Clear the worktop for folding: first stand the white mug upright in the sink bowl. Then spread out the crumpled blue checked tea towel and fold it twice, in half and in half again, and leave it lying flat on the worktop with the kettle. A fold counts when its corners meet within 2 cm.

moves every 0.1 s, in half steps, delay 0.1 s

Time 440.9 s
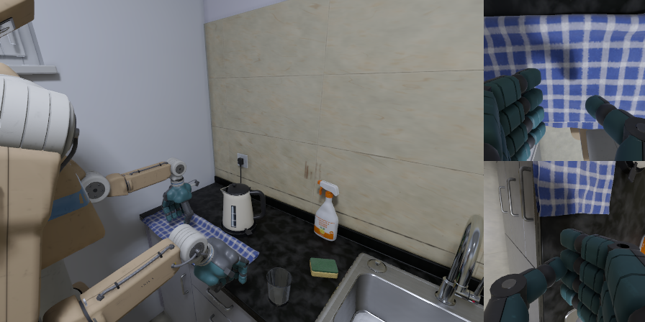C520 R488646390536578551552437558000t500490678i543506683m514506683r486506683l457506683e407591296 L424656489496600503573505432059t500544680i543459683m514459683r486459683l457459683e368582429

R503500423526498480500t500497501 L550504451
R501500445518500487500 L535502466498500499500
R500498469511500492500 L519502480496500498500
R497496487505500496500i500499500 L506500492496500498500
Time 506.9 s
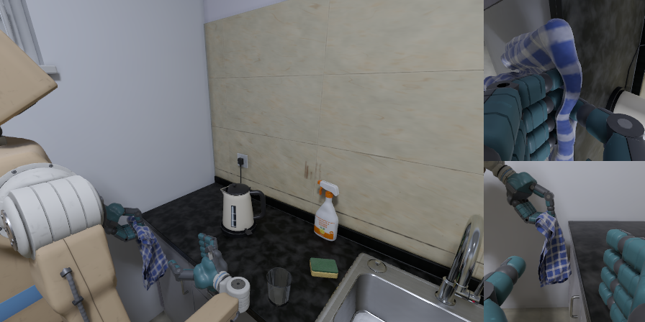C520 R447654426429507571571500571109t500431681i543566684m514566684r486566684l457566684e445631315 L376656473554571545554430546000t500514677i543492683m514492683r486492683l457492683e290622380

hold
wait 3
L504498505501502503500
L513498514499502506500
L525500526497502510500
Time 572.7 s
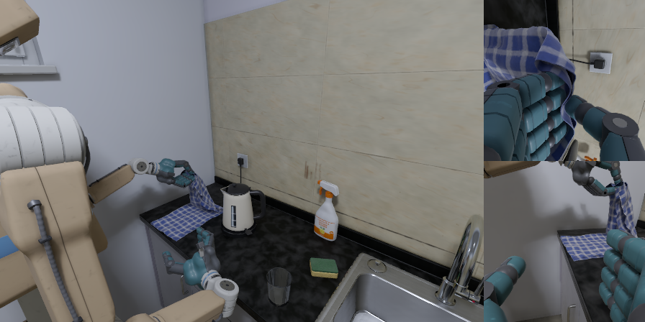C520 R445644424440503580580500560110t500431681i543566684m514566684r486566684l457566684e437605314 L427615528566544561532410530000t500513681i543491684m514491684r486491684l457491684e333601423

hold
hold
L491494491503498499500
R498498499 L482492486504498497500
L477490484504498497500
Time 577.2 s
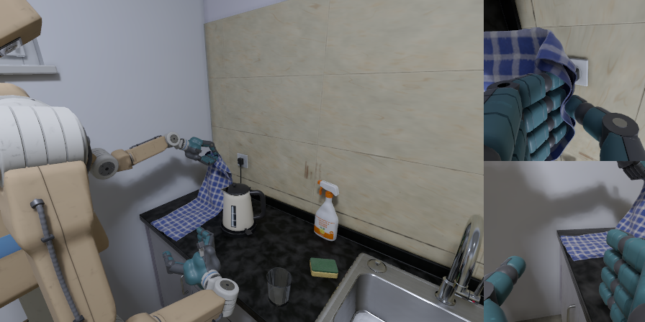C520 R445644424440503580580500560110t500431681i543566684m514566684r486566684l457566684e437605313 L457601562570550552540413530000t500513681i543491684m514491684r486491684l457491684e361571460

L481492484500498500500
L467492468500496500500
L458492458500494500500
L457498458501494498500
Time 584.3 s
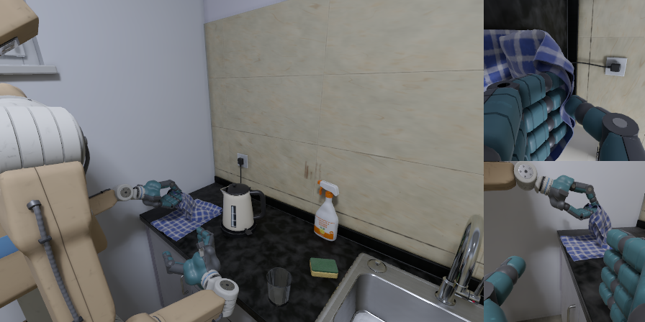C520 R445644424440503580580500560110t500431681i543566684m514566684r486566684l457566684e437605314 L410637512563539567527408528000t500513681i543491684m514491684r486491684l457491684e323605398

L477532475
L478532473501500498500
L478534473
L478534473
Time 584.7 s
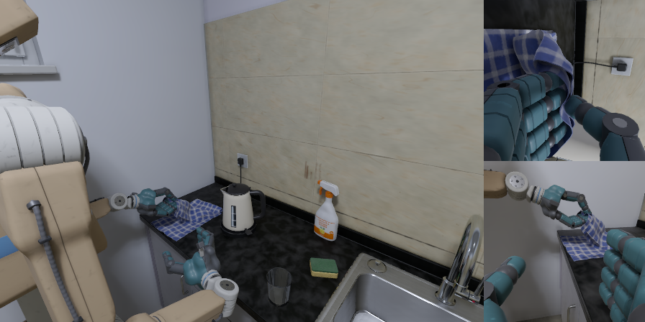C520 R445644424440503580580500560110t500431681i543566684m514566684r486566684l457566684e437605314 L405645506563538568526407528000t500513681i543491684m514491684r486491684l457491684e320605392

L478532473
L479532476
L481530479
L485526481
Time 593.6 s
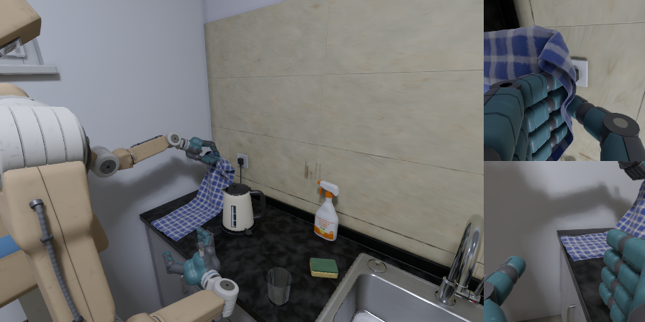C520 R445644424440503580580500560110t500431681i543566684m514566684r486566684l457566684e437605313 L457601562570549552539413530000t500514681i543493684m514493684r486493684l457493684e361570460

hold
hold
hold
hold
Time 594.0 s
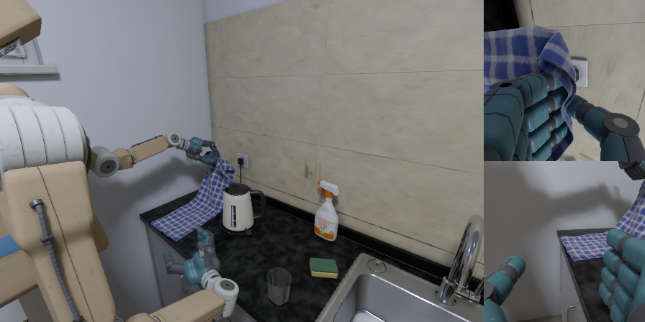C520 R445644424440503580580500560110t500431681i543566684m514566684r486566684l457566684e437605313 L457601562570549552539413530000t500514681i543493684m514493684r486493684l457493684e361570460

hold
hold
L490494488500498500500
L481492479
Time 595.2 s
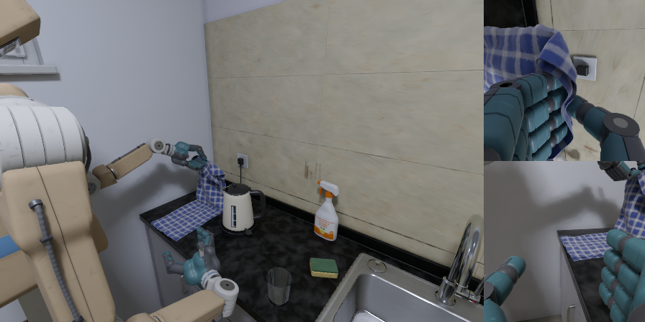C520 R445644424440503580580500560110t500431681i543566684m514566684r486566684l457566684e437605314 L439603545567548557537412531000t500514681i543493684m514493684r486493684l457493684e344589445

L462524460502498496500
L464522461502498496500
L464524461504498497500
L465524462
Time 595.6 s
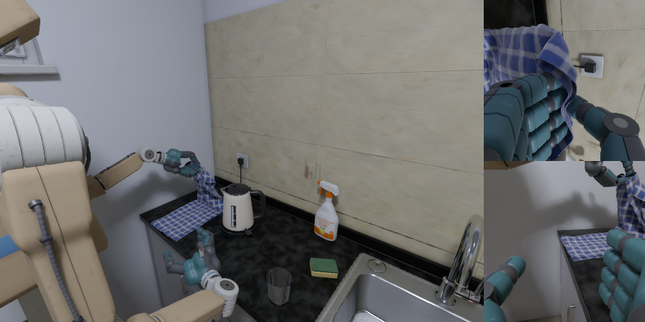C520 R445644424440503580580500560110t500431681i543566684m514566684r486566684l457566684e437605314 L431609537567545559534411530000t500514681i543493684m514493684r486493684l457493684e336596435

L465524462501496498500
L465522462502496496500
L471516469
L481510479501498498500
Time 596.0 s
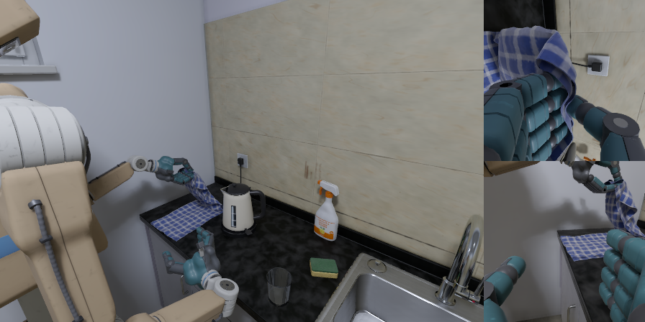C520 R445644424440503580580500560110t500431681i543566684m514566684r486566684l457566684e437605314 L424614529566543561532410529000t500514681i543493684m514493684r486493684l457493684e330600425

L492504489
hold
hold
hold
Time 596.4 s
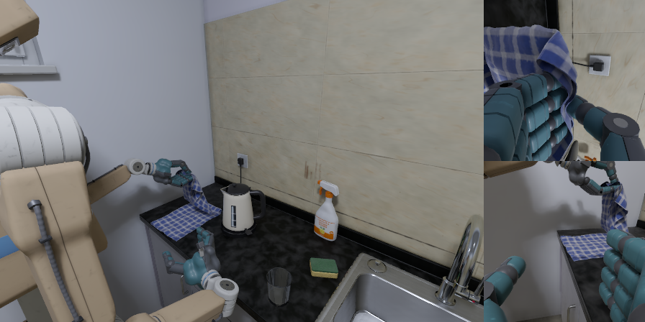C520 R445644424440503580580500560110t500431681i543566684m514566684r486566684l457566684e437605314 L423615528566543561532410529000t500514681i543493684m514493684r486493684l457493684e329601423

hold
hold
hold
hold
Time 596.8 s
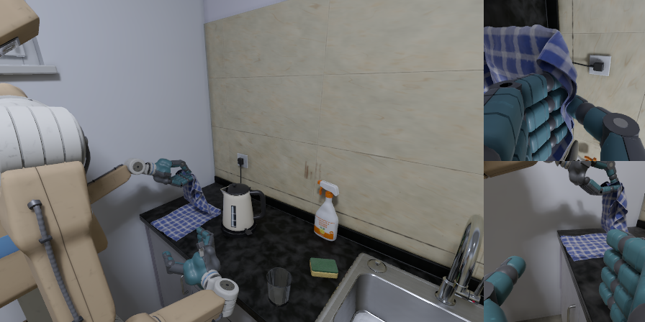C520 R445644424440503580580500560110t500431681i543566684m514566684r486566684l457566684e437605314 L423615528566543561532410529000t500514681i543493684m514493684r486493684l457493684e329601423

hold
hold
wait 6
L505490503
L513482509500502500500
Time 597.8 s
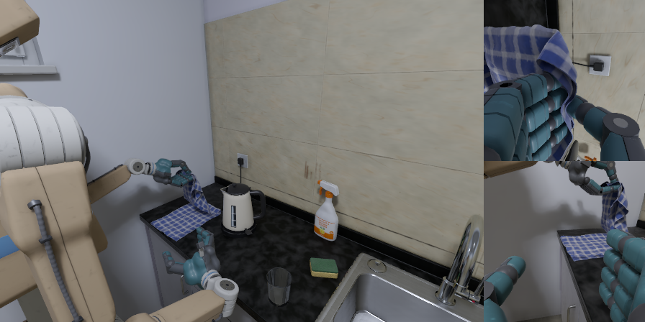C520 R445644424440503580580500560110t500431681i543566684m514566684r486566684l457566684e437605314 L423615528566543561532410529000t500514681i543493684m514493684r486493684l457493684e330600424

L526472520499504502500
L537462528499504502500
L544454533499504502500
L547454535499504502500
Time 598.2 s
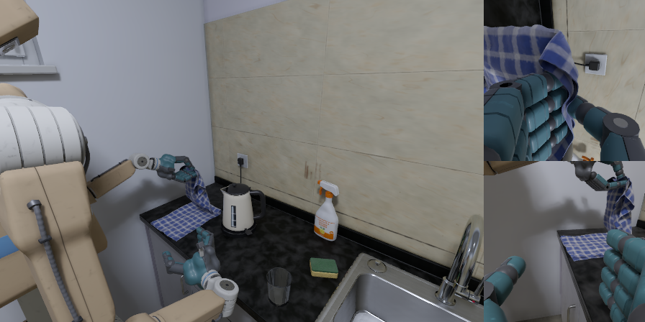C520 R445644424440503580580500560110t500431681i543566684m514566684r486566684l457566684e437605314 L430609534567544560533410529000t500514681i543493684m514493684r486493684l457493684e336597433

L548456538499504502500
L548462538498504504500
L547470540498502504500
L547480540496500503500
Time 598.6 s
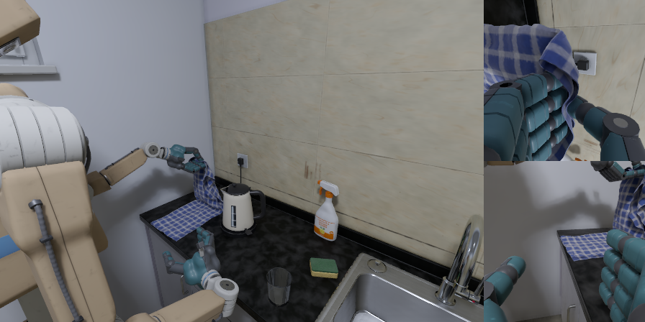C520 R445644424440503580580500560110t500431681i543566684m514566684r486566684l457566684e437605314 L441601543568546557536411529000t500514681i543493684m514493684r486493684l457493684e346589445

L547490540496502503500
L546496542499504502500
L543498542499504502500
L539500538499504502500
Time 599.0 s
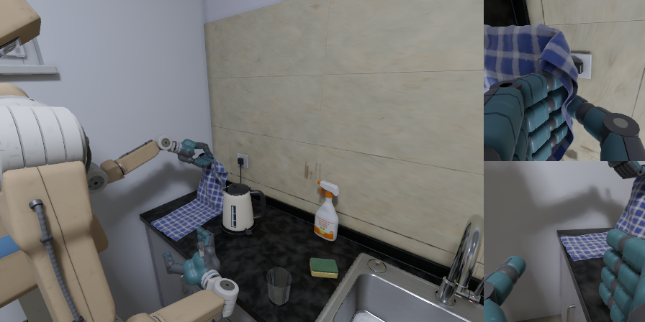C520 R445644424440503580580500560110t500431681i543566684m514566684r486566684l457566684e437605313 L452600553569549554538413530000t500514681i543493684m514493684r486493684l457493684e356579454

L529498526499504502500
L516498513
L501496498
L487494482
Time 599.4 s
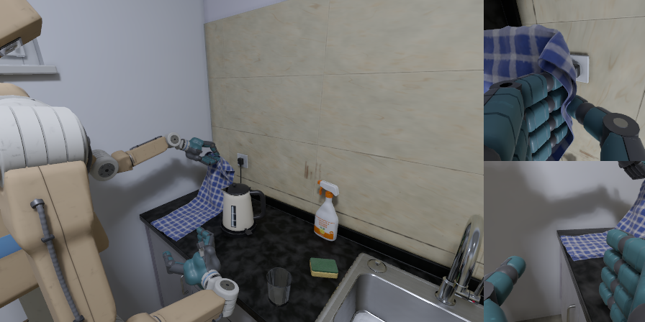C520 R445644424440503580580500560110t500431681i543566684m514566684r486566684l457566684e437604313 L458600559569550552540413530000t500514681i543493684m514493684r486493684l457493684e360573458

L474494467500496500500
L468494457501494498500
L466500453501494498500
L465504455503496499500
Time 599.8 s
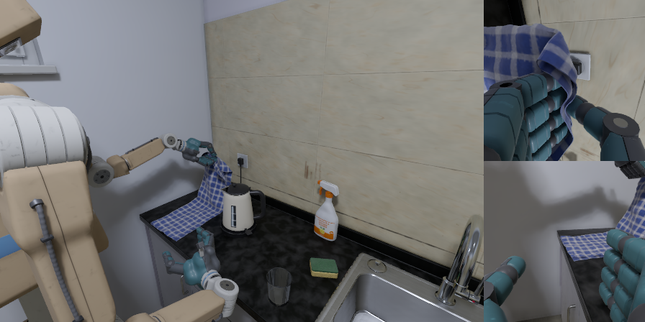C520 R445644424440503580580500560110t500431681i543566684m514566684r486566684l457566684e437605313 L452600552568549555538413531000t500514681i543493684m514493684r486493684l457493684e354582451

L466510456503498499500
L468516457
L467520459502500496500
L469522459502498496500
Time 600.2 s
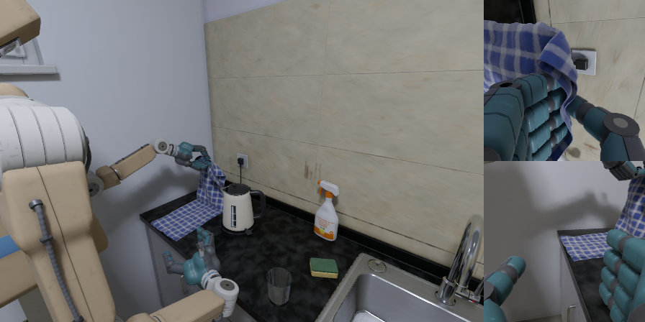C520 R445644424440503580580500560110t500431681i543566684m514566684r486566684l457566684e437605314 L445603542567548556537412531000t500514681i543493684m514493684r486493684l457493684e347590442

L469524459504498497500
L471522460504498497500
L470524462502498496500
L470522462502496496500
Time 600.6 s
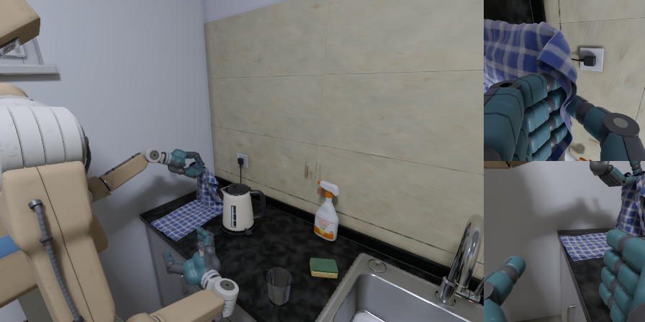C520 R445644424440503580580500560110t500431681i543566684m514566684r486566684l457566684e437605314 L438609534567545559535411529000t500514681i543493684m514493684r486493684l457493684e342597431

L470524462501496498500
L473522461501496498500
L477516470
L485510481501498498500
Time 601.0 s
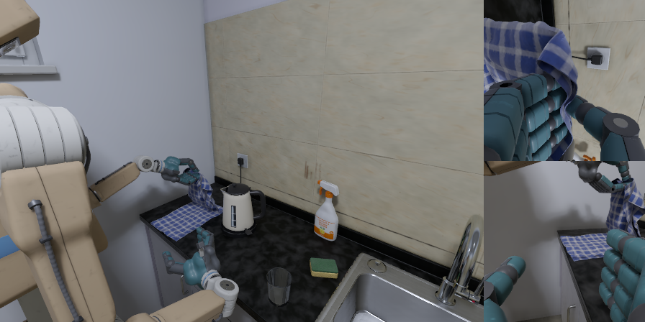C520 R445644424440503580580500560110t500431681i543566684m514566684r486566684l457566684e437605314 L432614526566544561533410530000t500514681i543493684m514493684r486493684l457493684e338601421

L494504490
hold
hold
hold
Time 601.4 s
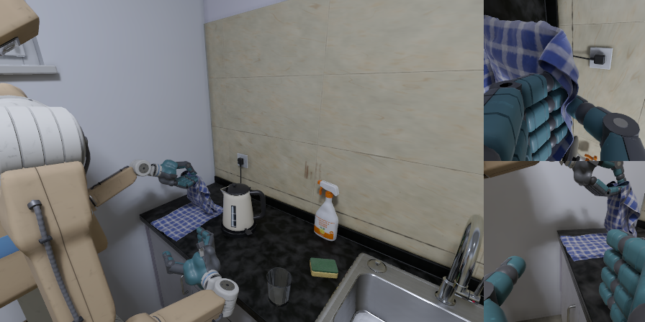C520 R445644424440503580580500560110t500431681i543566684m514566684r486566684l457566684e437605314 L431616524566543562532410529000t500514681i543493684m514493684r486493684l457493684e337602419

hold
hold
hold
hold
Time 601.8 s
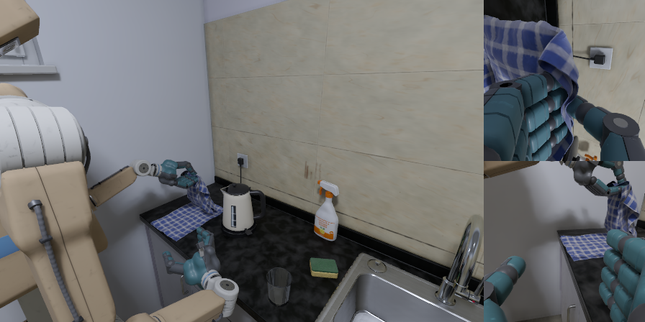C520 R445644424440503580580500560110t500431681i543566684m514566684r486566684l457566684e437605314 L431616524566543562532410530000t500514681i543493684m514493684r486493684l457493684e337602419

hold
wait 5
L495504493
L489512486501498498500
L484522478
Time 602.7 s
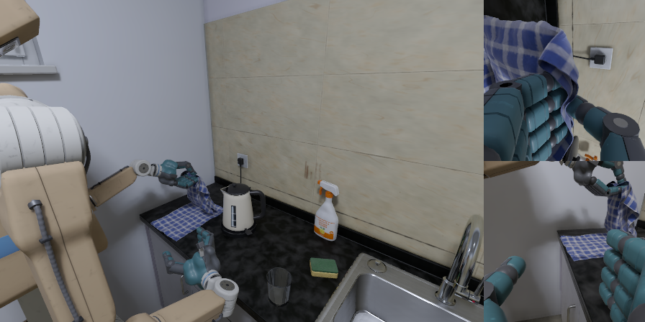C520 R445644424440503580580500560110t500431681i543566684m514566684r486566684l457566684e437605314 L430617524566543562532410530000t500514681i543493684m514493684r486493684l457493684e336602417

L480530474503496499500
L479536471503496499500
L479534471502496496500
L479534471502496496500
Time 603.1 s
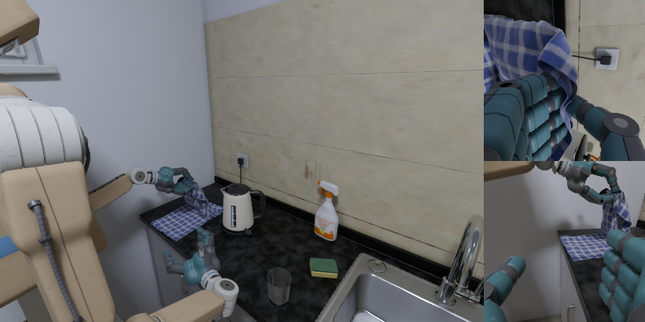C520 R445644424440503580580500560110t500431681i543566684m514566684r486566684l457566684e437605314 L426624518564542564530409529000t500514681i543493684m514493684r486493684l457493684e334604408

L479534471
L479534471501498498500
L479534471501498498500
L477534470503498499500
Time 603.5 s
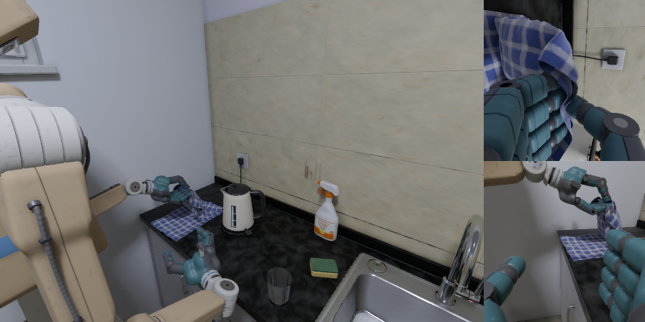C520 R445644424440503580580500560110t500431681i543566684m514566684r486566684l457566684e437605314 L422632512564540566528408529000t500514681i543493684m514493684r486493684l457493684e332605399

L476532472504498497500
L476534472
L478532473501498498500
L482524477
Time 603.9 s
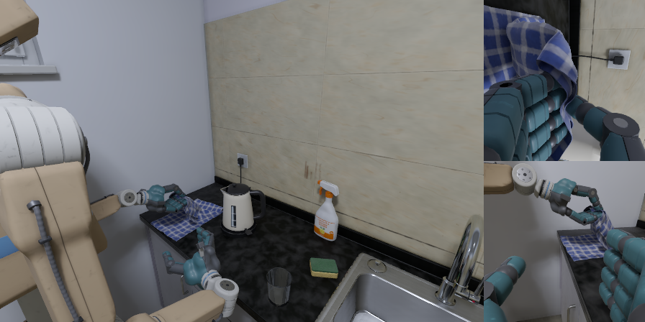C520 R445644424440503580580500560110t500431681i543566684m514566684r486566684l457566684e437605314 L417640506563538567526407527000t500514681i543493684m514493684r486493684l457493684e330605392

L489516483
L493508492
hold
L498496499
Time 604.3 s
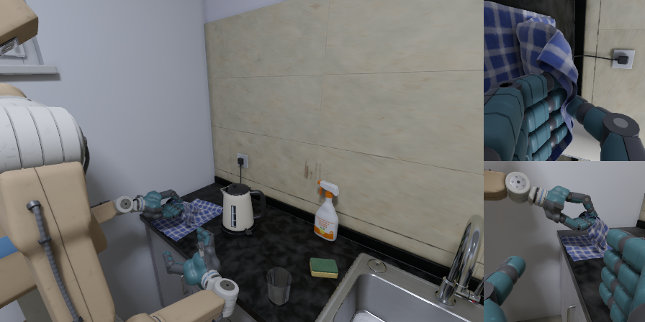C520 R445644424440503580580500560110t500431681i543566684m514566684r486566684l457566684e437605314 L415644503563538568526407528000t500514681i543493684m514493684r486493684l457493684e329605390

hold
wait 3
L496504494
L490512488
L484520483
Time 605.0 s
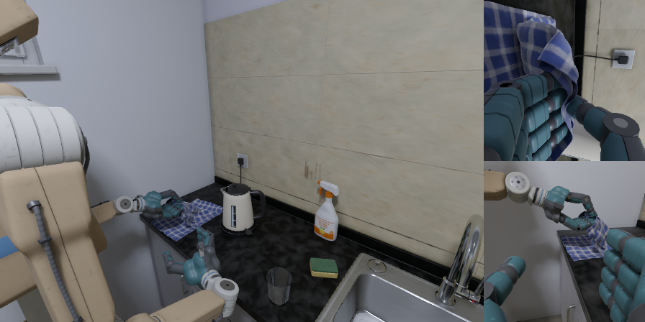C520 R445644424440503580580500560110t500431681i543566684m514566684r486566684l457566684e437605314 L414645503563538568526407528000t500514681i543493684m514493684r486493684l457493684e328605389

L480524481501500498500
L479528480
L479528480
L477528484
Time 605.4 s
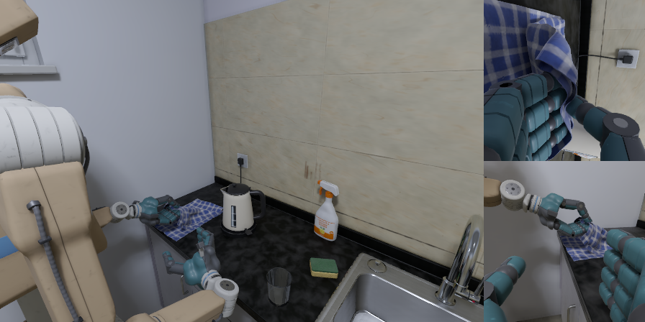C520 R445644424440503580580500560110t500431681i543566684m514566684r486566684l457566684e437605314 L410650499564537568525407527000t500514681i543493684m514493684r486493684l457493684e326605385

L475526487
L475520492499500502500
L473518495
L473516500
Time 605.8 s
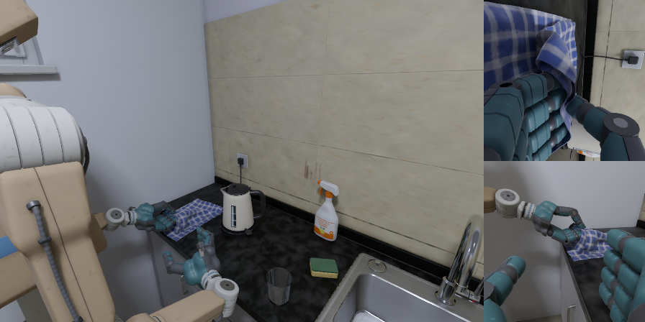C520 R445644424440503580580500560110t500431681i543566684m514566684r486566684l457566684e437605314 L405656497563538568526407528000t500514681i543493684m514493684r486493684l457493684e323605385

L473518500
L473516500499500502500
L473516500
L475512501
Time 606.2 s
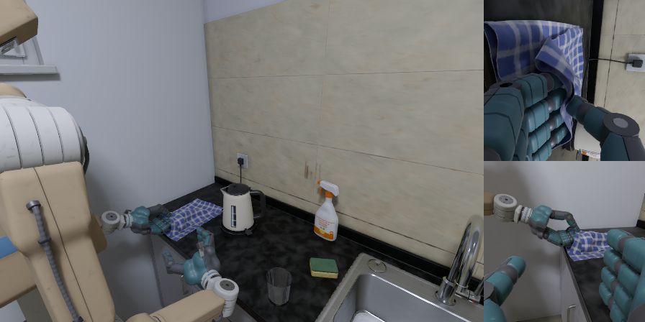C520 R445644424440503580580500560110t500431681i543566684m514566684r486566684l457566684e437605314 L399660497563538568526408528000t500514681i543493684m514493684r486493684l457493684e319604386

L479510501
hold
hold
hold
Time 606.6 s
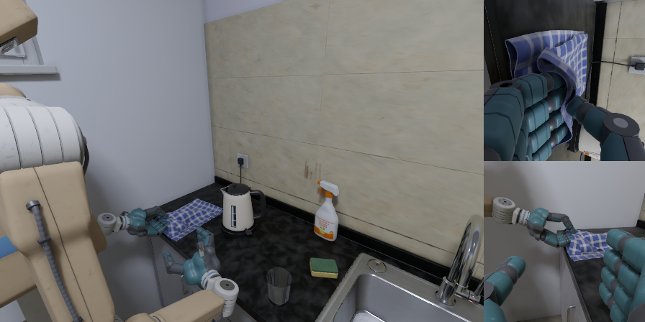C520 R445644424440503580580500560110t500431681i543566684m514566684r486566684l457566684e437605314 L396663497563539567526408528000t500514681i543493684m514493684r486493684l457493684e317604387

hold
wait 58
L497500496
L494502495497500501500
L493504492
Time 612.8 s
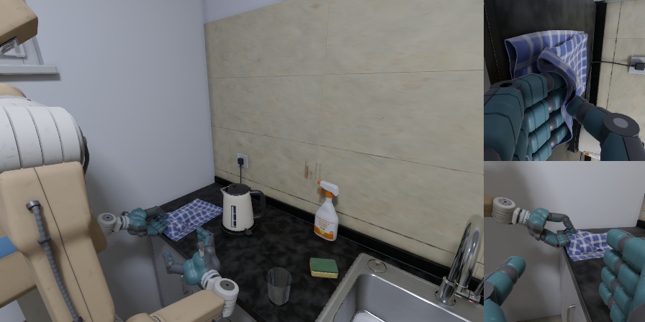C520 R445644424440503580580500560110t500431681i543566684m514566684r486566684l457566684e437605314 L396663497563539567526408528000t500514681i543493684m514493684r486493684l457493684e317604386

L493504492499500502500
L491506491498500504500
L491504491
L491504491496500503500
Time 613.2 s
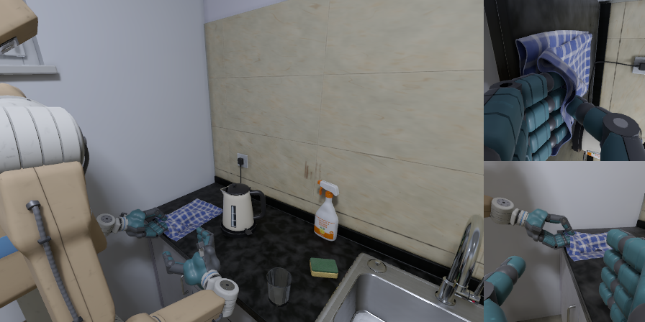C520 R445644424440503580580500560110t500431681i543566684m514566684r486566684l457566684e437605314 L394664495562541567528409530000t500514681i543493684m514493684r486493684l457493684e316604385

L491506491
L492504494
L494502495499500502500
L497500496
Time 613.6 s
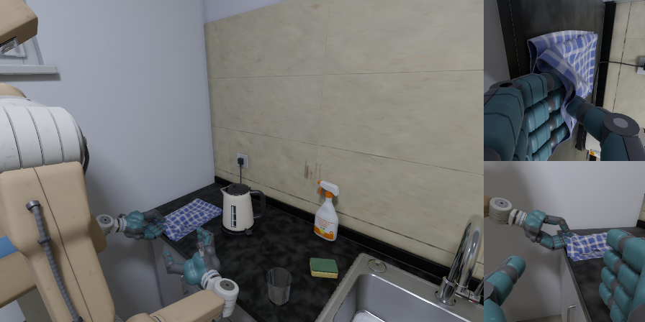C520 R445644424440503580580500560110t500431681i543566684m514566684r486566684l457566684e437605314 L393666494562543566529410531000t500514681i543493684m514493684r486493684l457493684e315604384

hold
hold
hold
hold
L501498498497500501500
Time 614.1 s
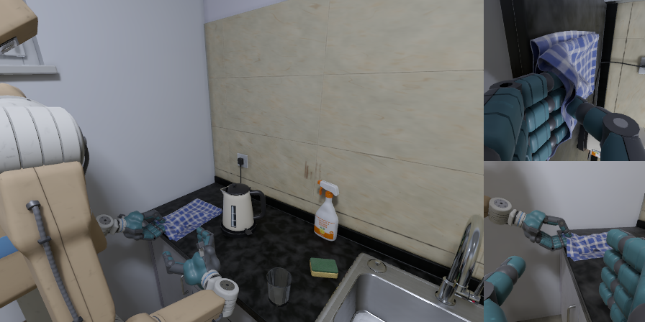C520 R445644424440503580580500560110t500431681i543566684m514566684r486566684l457566684e437605314 L393666494561544566530410532000t500514681i543493684m514493684r486493684l457493684e315604384

L505498498495500504500
L507498499491500509500
L509500500487500512500
L509502500486500513500
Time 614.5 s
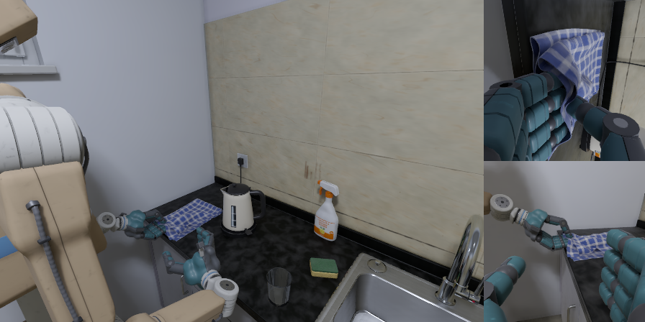C520 R445644424440503580580500560110t500431681i543566684m514566684r486566684l457566684e437605314 L394667494559551563535414538000t500514681i543493684m514493684r486493684l457493684e317604385

L509504500486500513500
L506502501488500510500
L503500499493500505500t500471485
L501498498496500503500t500479489i500508496m500508496r500508496l500508496
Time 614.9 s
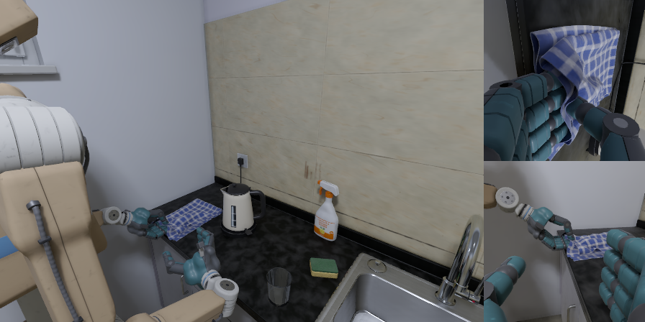C520 R445644424440503580580500560110t500431681i543566684m514566684r486566684l457566684e437605314 L396668494554561558541421545000t500514681i543493684m514493684r486493684l457493684e319605388

L501496498t500494496i500497498m500497498r500497498l500497498
L502494501t500505499i500490499m500490499r500490499l500490499
L500494500t500507500i500490500m500489500r500489500l500490500
L500492500t500509500m500491500r500490500
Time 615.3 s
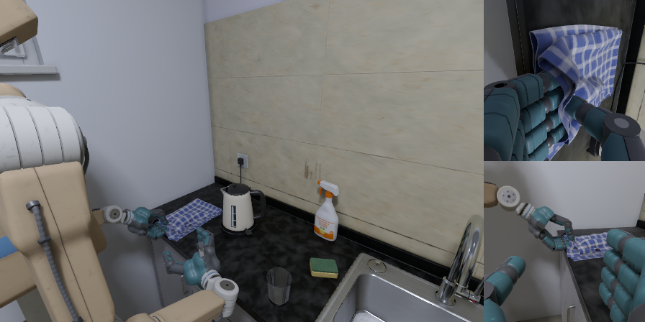C520 R445644424440503580580500560110t500431681i543566684m514566684r486566684l457566684e437605314 L396668494554561558542421545005t500516680i543486683m514486683r486486683l457486683e319605388

L502492501t500505500m500496500r500496500
L502494501m500499500r500499500
Lt500501500
L500494500
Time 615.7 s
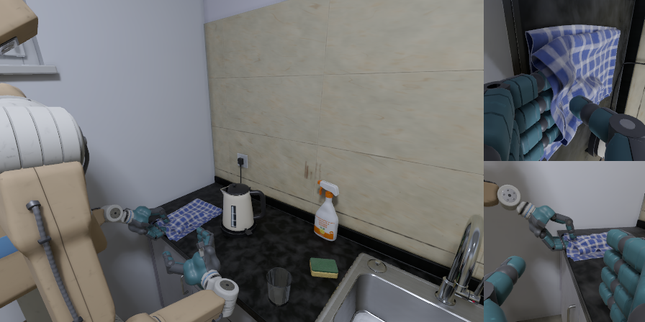C520 R445644424440503580580500560110t500431681i543566684m514566684r486566684l457566684e437605314 L396667495554561558542421545013t500521680i543482683m514482683r486482683l457482683e320605388

hold
L495496493
L488496487
L484496483
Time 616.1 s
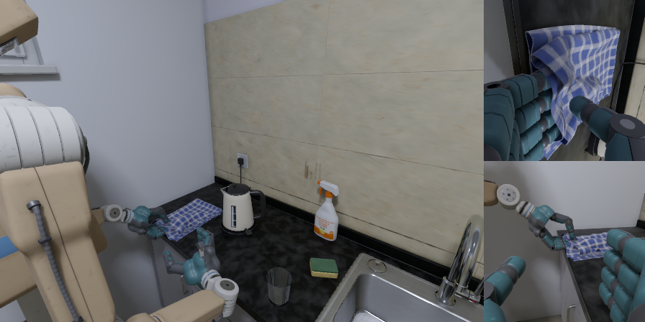C520 R445644424440503580580500560110t500431681i543566684m514566684r486566684l457566684e437605314 L395667494554561558542421545013t500521680i543482684m514482684r486482684l457482684e319604387

L481498479
L481498479
L481498479
L481498479
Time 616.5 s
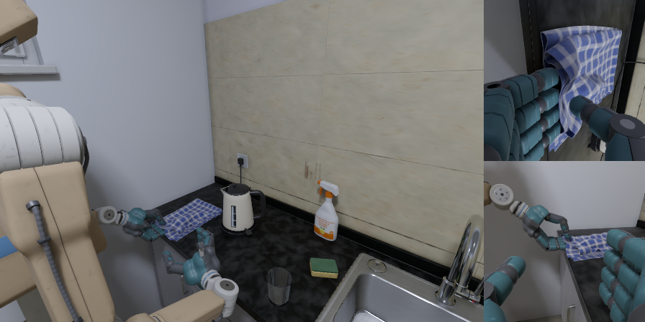C520 R445644424440503580580500560110t500431681i543566684m514566684r486566684l457566684e437605314 L392667490554561558542421545013t500521680i543482684m514482684r486482684l457482684e316604383

L481498479
L481498479
L480498478
L479494480
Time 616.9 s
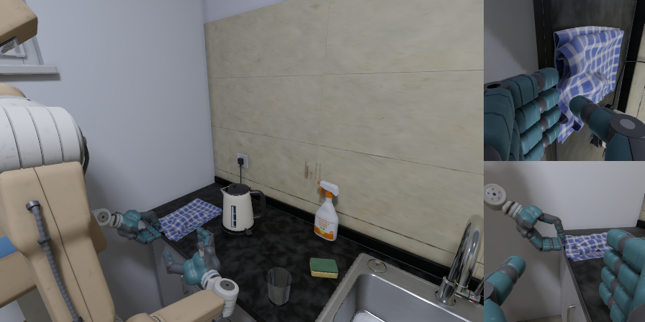C520 R445644424440503580580500560110t500431681i543566684m514566684r486566684l457566684e437605314 L387667485554561558542421545013t500521680i543482684m514482684r486482684l457482684e313602378

L477488479499500502500
L470476476495502504500
L464464473492502507500
L463460472491502509500
